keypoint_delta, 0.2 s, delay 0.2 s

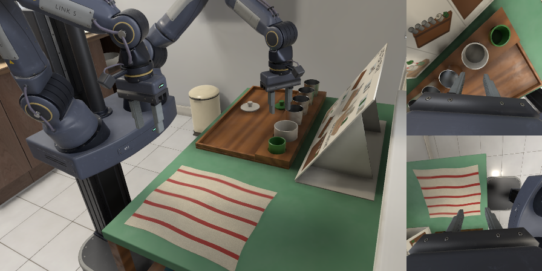R -164 352 660, -1 100 0, -87 0 50, 49. L 195 459 899, 1 100 0, -96 1 -27, 42. Base. Camera 571, -5 51 86, 99 10 0

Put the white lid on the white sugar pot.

R500500500 L471504593504500502495501499 B500500500
